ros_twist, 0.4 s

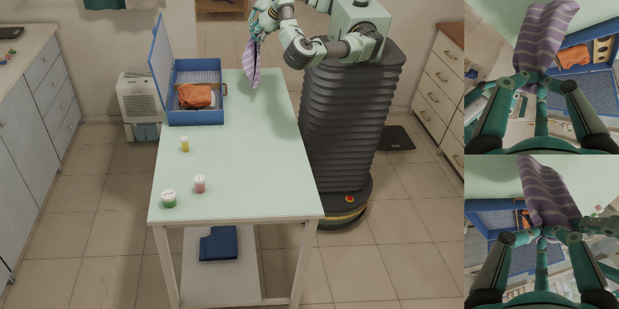R 475 -29 1159, 40 33 -85, 29 84 47, 5, tips 0 -11 146, 10 5 146, -8 4 147. L 472 50 1160, 39 -36 -85, 4 92 -38, 5, tips 0 2 146, 12 -8 146, -13 -8 144. Base. Camera 650 1597 1855, -3 -75 -66, -100 5 -1

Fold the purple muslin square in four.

right_twist: {linear: {x: -0.043, y: 0.024, z: -0.027}, angular: {x: 0.01, y: 0.09, z: 0.05}}
right_gripper: {position: 0.000}
right_thumb: {thumb_x: 0.000, thumb_y: 0.000, thumb_z: 0.000}
right_index: {index_x: 0.000, index_y: 0.000, index_z: 0.000}
right_middle: {middle_x: 0.000, middle_y: 0.000, middle_z: 0.000}
left_twist: {linear: {x: -0.042, y: 0.025, z: -0.026}, angular: {x: -0.05, y: 0.11, z: 0.00}}
left_gripper: {position: 0.000}
left_thumb: {thumb_x: 0.000, thumb_y: 0.000, thumb_z: 0.000}
left_index: {index_x: 0.000, index_y: 0.000, index_z: 0.000}
left_middle: {middle_x: 0.000, middle_y: 0.000, middle_z: 0.000}
cmd_vel: {linear: {x: 0.000, y: 0.000}, angular: {z: 0.000}}
